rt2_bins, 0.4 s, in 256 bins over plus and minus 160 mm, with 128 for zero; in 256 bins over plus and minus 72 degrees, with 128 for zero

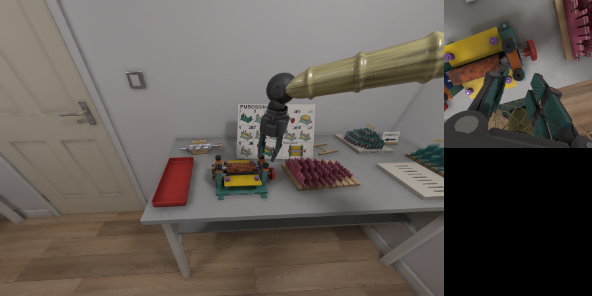R 595 -198 185, 1 0 -100, -56 -83 -1, 38. Base. Camera 139 -4 511, 83 -3 -55, -4 -100 0

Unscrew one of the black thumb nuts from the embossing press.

0 128 128 95 128 128 128 169 128 128 128
